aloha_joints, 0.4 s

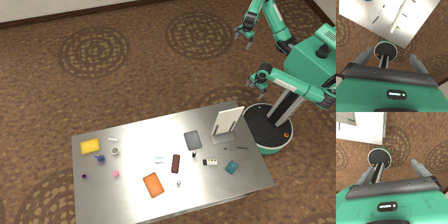R joints -5 125 31 108 -49 98 -147, 428 -387 1413, 0 0 -100, 0 -100 0, 110. L joints 120 6 -98 68 -61 97 -118, 611 -45 1362, 0 0 -100, 0 -100 0, 110. Torso joints 762. Base. Camera 1552 398 2642, -26 -42 -87, -84 54 -1
[2.093, 0.098, -1.716, 1.185, -1.058, 1.686, -2.062, 1.00, -0.093, 2.180, 0.538, 1.890, -0.858, 1.712, -2.569, 1.00, 0.762, 0.000, 0.000, 0.000]

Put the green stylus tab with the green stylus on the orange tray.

[2.092, 0.098, -1.716, 1.185, -1.058, 1.686, -2.062, 1.00, -0.094, 2.181, 0.539, 1.890, -0.857, 1.712, -2.569, 1.00, 0.762, 0.007, -0.088, 0.096]
